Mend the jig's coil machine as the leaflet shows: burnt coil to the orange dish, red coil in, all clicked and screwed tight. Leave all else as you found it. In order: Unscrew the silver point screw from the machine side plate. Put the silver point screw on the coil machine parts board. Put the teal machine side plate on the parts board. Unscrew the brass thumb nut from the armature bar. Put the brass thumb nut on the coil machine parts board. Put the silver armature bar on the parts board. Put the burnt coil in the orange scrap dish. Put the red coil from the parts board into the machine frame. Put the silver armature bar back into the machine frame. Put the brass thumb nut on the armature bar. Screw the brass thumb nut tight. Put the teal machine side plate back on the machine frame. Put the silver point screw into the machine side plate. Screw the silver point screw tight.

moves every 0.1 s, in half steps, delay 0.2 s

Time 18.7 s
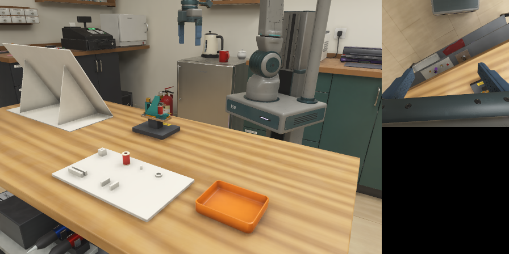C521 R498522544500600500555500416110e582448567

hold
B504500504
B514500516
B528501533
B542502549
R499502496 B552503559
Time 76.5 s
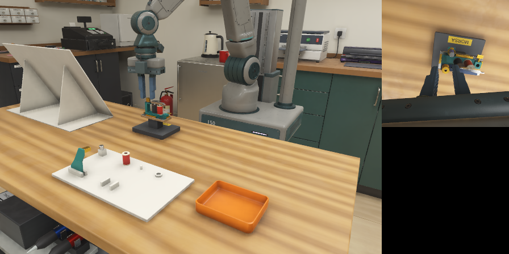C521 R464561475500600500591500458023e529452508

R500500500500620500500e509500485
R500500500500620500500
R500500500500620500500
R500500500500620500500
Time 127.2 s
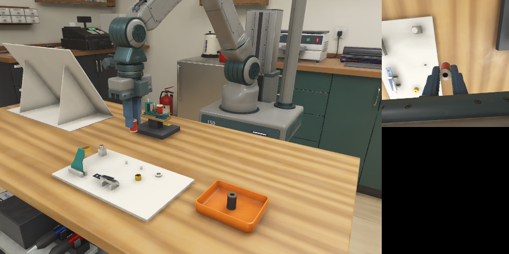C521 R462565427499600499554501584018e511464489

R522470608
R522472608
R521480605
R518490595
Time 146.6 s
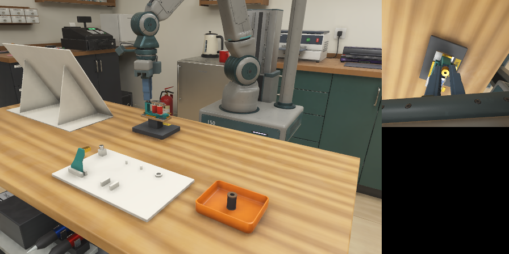C521 R464562475499600499531501595012e525452514

R500502500500620500500
R500502500499622498500
R499502498499622498500
R499502498500622500500
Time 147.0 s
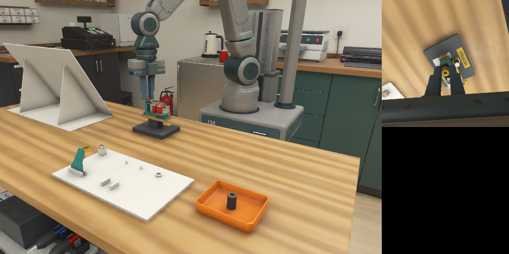C521 R464562475500600499592500539012e526452512

R499502498500622500500
R499502498500622500500
R499502498500622500500
R497502499500622500500
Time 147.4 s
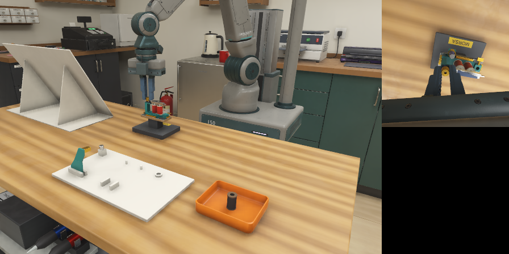C521 R464562475500600500593500463012e527452511

R497502499500622500500
R497502499500622500500
R497500499500622500500
R497500499500624500500
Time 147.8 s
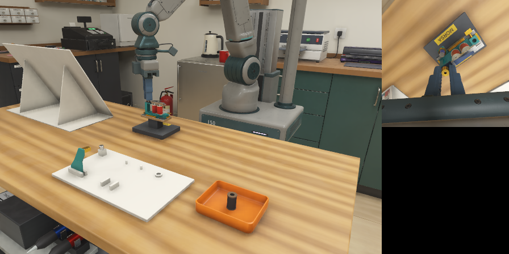C521 R464562475500600500529500404012e527452509

R498500501500624500500
R498500501500622500500
R498500501500622500500
R498500501500622500500
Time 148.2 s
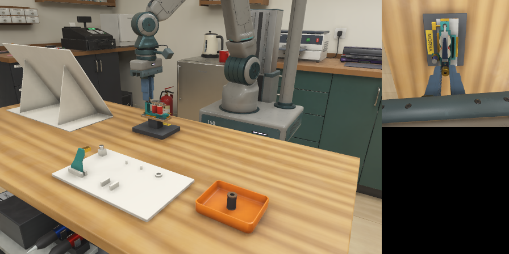C521 R464562475500600500434500425012e529452507

R498500501500620500500
R498498501500618500500
R498498501500610500500
R498498501500592500500
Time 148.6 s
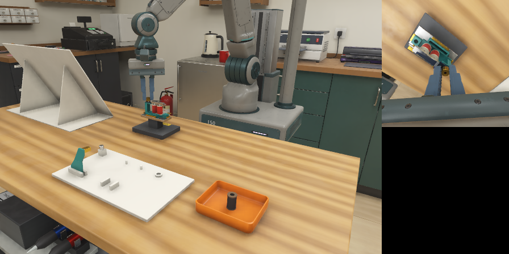C521 R464562475500600500400500503012e530452505

R500498500500556500500
hold
hold
hold
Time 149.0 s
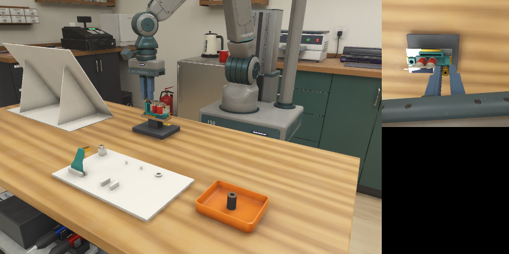C521 R464562475500600500411500546012e530452504

R501498502500500500510
hold
hold
hold
R499498498500474500500
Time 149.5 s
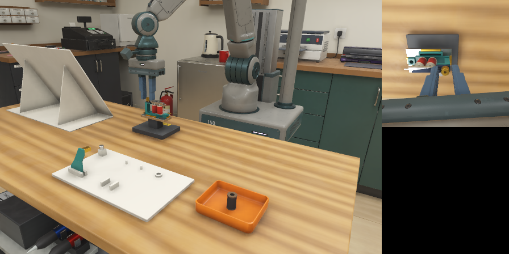C521 R464561475500600500411500546022e530452504

R499496498500428500500
R500496500500394500500
R500498500500380500500
R500498500500378500500
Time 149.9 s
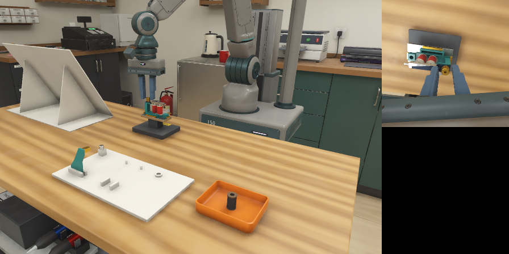C521 R464561475500600500401500513022e530452506

R500498500500380500500
R500500500500380500500
R500500500500378500500
R500500500500378500500
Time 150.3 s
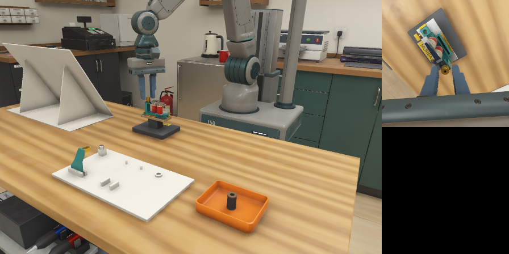C521 R464560475500600500420500440022e529452507

R502500499500380500500
R502500499500380500500
R500500500500380500500
R499498503500380500500
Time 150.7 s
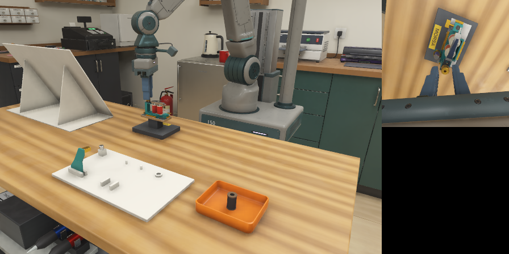C521 R464561475499600500497500400022e529452509

R501498502500378500500
R500500500500378500500
R500500500500380500500
R500500500500380500500
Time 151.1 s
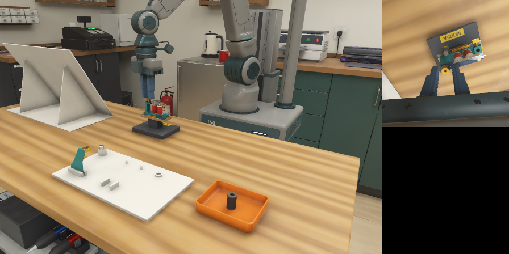C521 R464560475500600499576500435022e528451510

R500502500500378500500
R500504500500380500500
R500504500500382500500
R500502500500408500477
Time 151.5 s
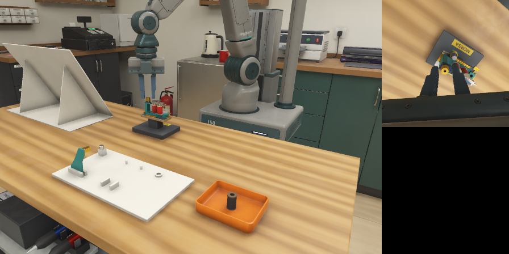C521 R464561475500600500596500530022e527452512

R500500500500454500500
R500500500
hold
R500500500500526500500
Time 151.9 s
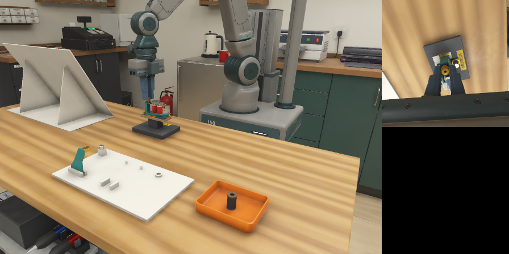C521 R464561475500600500568500574012e526452512

R500500500500572500500
R500500500500606500500
R500500500500620500500
R502500499500622500500
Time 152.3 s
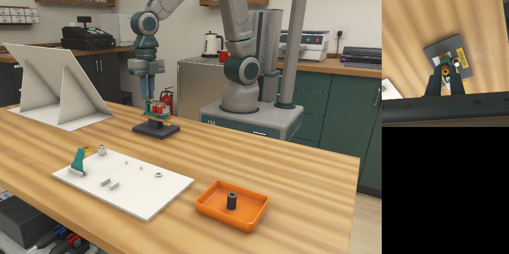C521 R464561475500600500583500556012e526452512

R502500499500620500500
R502500499500620500500
R502500499500620500500
R502500499502620499500
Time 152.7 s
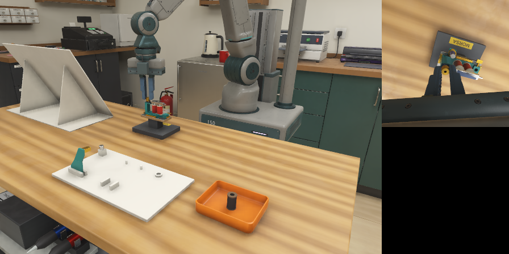C521 R464561475500600499596500471012e527452510

R502500499502622499500
R502500499500622500500
R502500499500620500500
R502500499500620500500
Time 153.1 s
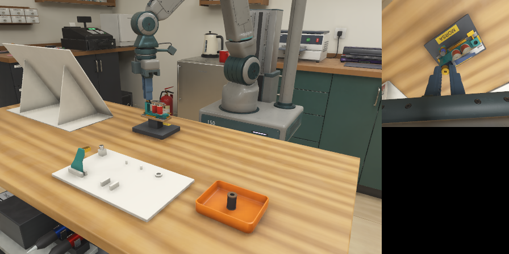C521 R464561475500600500537500407012e528452509

R502500499500620500500
R504500498500622500500
R504500498500622500500
R504500498499620498500
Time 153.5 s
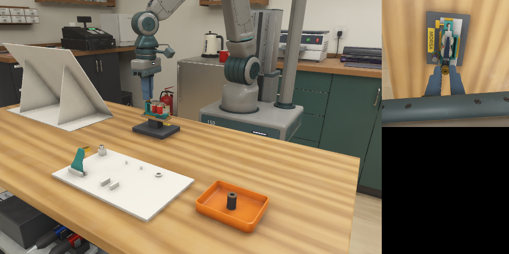C521 R464561475499600500442499419012e529452507

R504500498499620498500
R503498497499620498500
R503498497500620500500
R501498497500592500500
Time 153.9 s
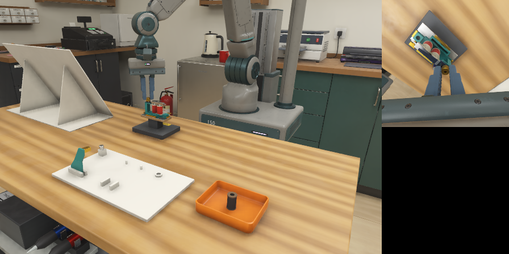C521 R464561475500600500401500483012e530452505

R501498497500546500500
hold
hold
hold
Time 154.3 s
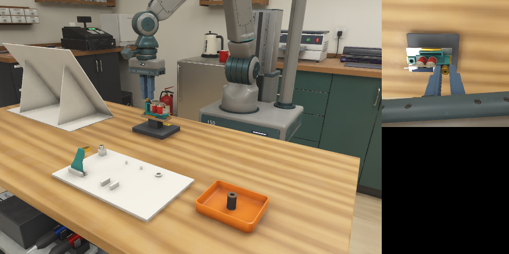C521 R464561475499600500411499546012e531452504

R501498497499498498510
hold
hold
hold
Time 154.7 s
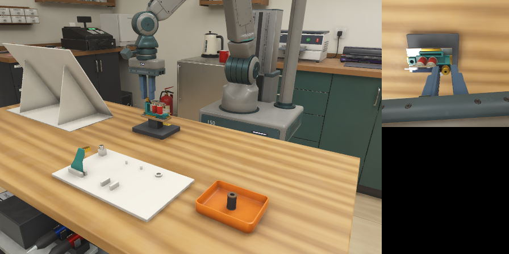C521 R464561475500600500411500546022e531452504

R500498500500474500500
R500496500498428501500
R499496503498392501500
R499498503500380500500
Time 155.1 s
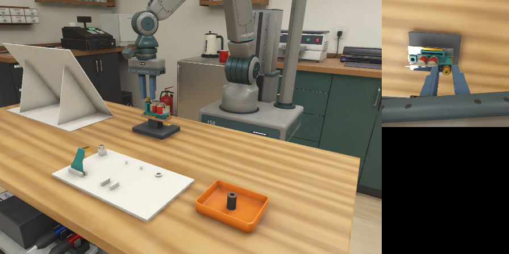C521 R464561474500600500406500533022e531452504

R500500500500380500500
R500500500500380500500
R500500500500380500500
R500500500500380500500
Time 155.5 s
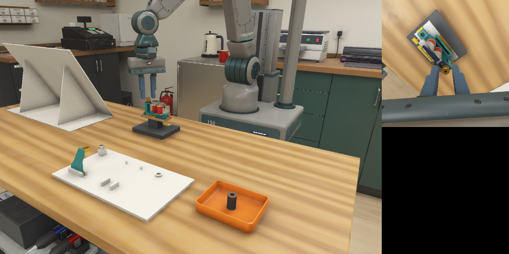C521 R464560475500600500414500449022e530452506

R500500500500378500500
R500500500500378500500
R500500500500380500500
R500500500500380500500
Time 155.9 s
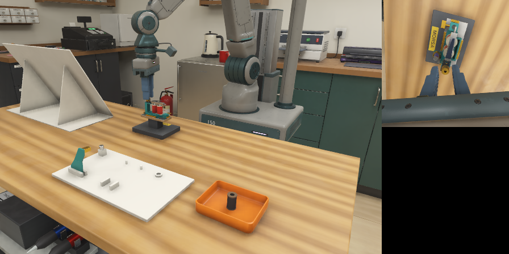C521 R464560475500600500486500401022e529452508

R500500500500380500500
R500500500500378500500
R500500500500378500500
R500500500500380500500
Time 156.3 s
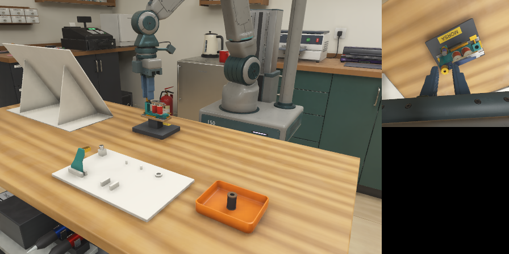C521 R464560475500600500568500427022e528452509

R500500500500380500500
R500502500500380500500
R500504500500380500500
R500504500500380500500
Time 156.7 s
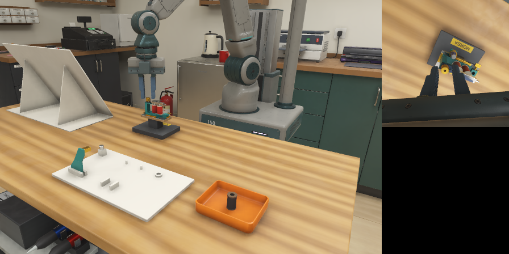C521 R464561475500600500600500507022e527451511

R500502500500406500477
R501500502500454500500
hold
hold
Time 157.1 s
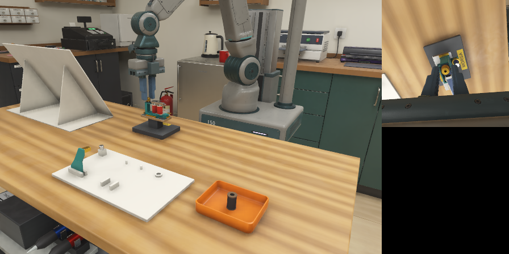C521 R464561475500600500568500573012e526452512

R500500500500526500500
R500500500500574500500
R500500500500608500500
R500500500500618500500
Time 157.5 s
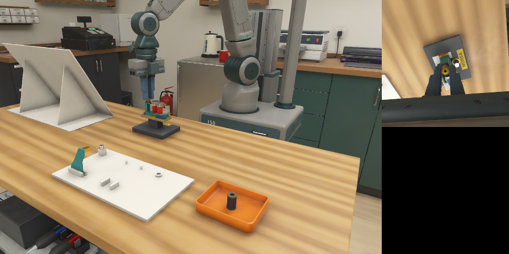C521 R464561475500600500577500564012e526452512

R501500502500620500500
R501500502500620500500
R503500501500620500500
R503500501500622500500
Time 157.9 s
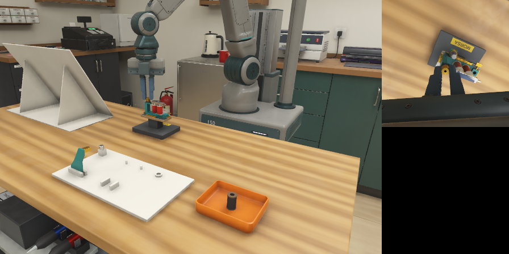C521 R464561475500600500598500482012e527452510

R503500501500622500500
R503500501499620498500
R503500501499620498500
R504500500499622498500
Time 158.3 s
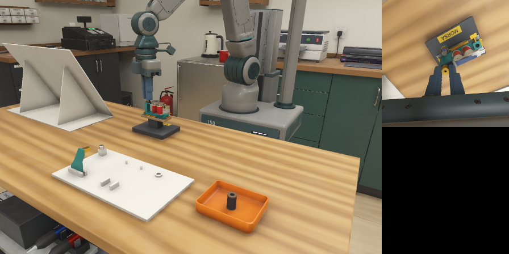C521 R464561475499600500548500412012e528452509

R504500500499622498500
R504500498499620498500
R504500498499620498500
R504500498499620498500
